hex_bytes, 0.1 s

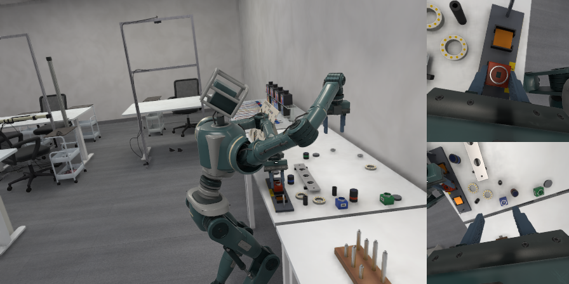R 468 421 1244, 0 100 1, 100 0 -6, 56. L 235 698 1321, -2 85 -52, -100 0 3, 39. Base. Camera 747, -3 32 95, 99 11 0

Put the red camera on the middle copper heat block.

7E084982D8008008007E7800800800800800800BBC800800800
